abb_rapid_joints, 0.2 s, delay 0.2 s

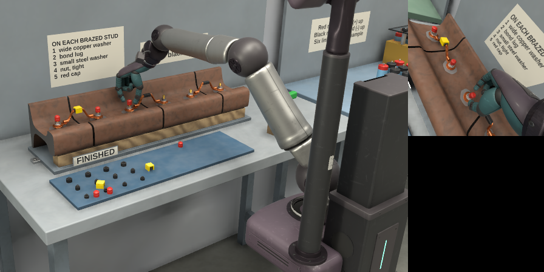R joints -30 37 -32 62 39 54 -36, 683 188 931, 0 0 -100, 86 51 0, 15, tips 15 25 124, 15 68 125, 7 43 73, -10 40 66, -21 39 59. Torso joints 472. Base. Camera -711 1003 1539, 71 -57 -41, -61 -79 4
MoveAbsJ [-29.8,37.0,-31.7,62.0,39.1,53.9,-35.8], vmax, fine, tool0;
g_MoveTo 15.5;
Set_thumb [15.5,25.3,123.8];
Set_index [15.4,68.4,125.3];
Set_middle [6.7,43.3,73.5];
Set_ring [-9.8,40.0,66.0];
Set_little [-21.1,39.0,59.2];
Set_torso [472.4];
Set_base [0.0,0.0,0.0];

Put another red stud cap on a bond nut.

MoveAbsJ [-32.9,27.0,-34.0,70.9,35.7,55.0,-36.7], vmax, fine, tool0;
g_MoveTo 15.4;
Set_thumb [15.6,25.3,123.8];
Set_index [15.4,68.1,125.2];
Set_middle [6.6,43.0,73.1];
Set_ring [-9.9,39.9,66.0];
Set_little [-20.8,39.0,59.3];
Set_base [-0.2,0.0,0.0];
